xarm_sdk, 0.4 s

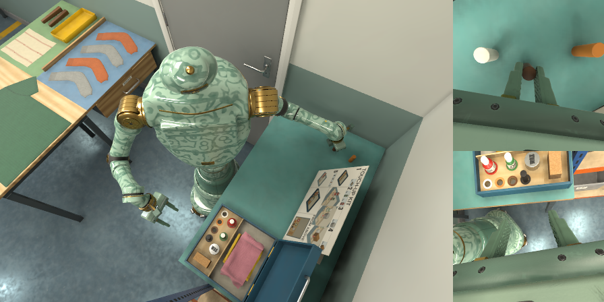R 364 -167 219, 26 46 -85, 88 -48 0, 60. L 12 670 50, -8 35 -94, 98 22 0, 19. Base. Camera 598 119 1288, -44 -3 -90, 6 100 -6
right.set_servo_cartesian([364.4, -166.6, 218.5, 179.9, -32.0, 61.3])
right.set_gripper_position(465)
left.set_servo_cartesian([11.9, 670.2, 50.4, 179.9, -20.7, 102.6])
left.set_gripper_position(147)
base.move(0.0, 0.0, 0.0)

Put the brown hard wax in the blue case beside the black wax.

right.set_servo_cartesian([364.6, -166.8, 218.5, 179.9, -32.0, 61.3])
left.set_servo_cartesian([12.1, 670.3, 68.1, 179.9, -20.7, 102.8])
left.set_gripper_position(128)
base.move(0.1, -0.1, 0.0)
